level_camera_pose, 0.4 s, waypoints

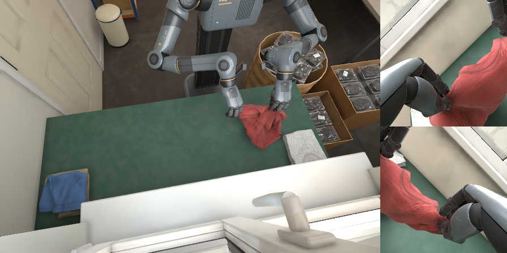R 200 787 396, 1 99 -13, 35 -12 -93, 0, tips 18 44 121, 25 60 125, 6 58 125, -13 52 121. L 384 784 416, 3 99 -14, 0 14 99, 0, tips 16 -35 125, 24 -52 125, 6 -51 126, -13 -48 120. Base. Camera 974, 1 93 38, 100 -1 0
R550697349501599487535488407000t500500500i500500500m500500500r500500500 L596696354503599486500514599000t500500500i500500500m500500500r500500500 B500500500

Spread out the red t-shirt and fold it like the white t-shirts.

R550690346502598483534483408000t504526486i498477490m500490495 L596689351504598482500518598000t506459479i498523489m500515491
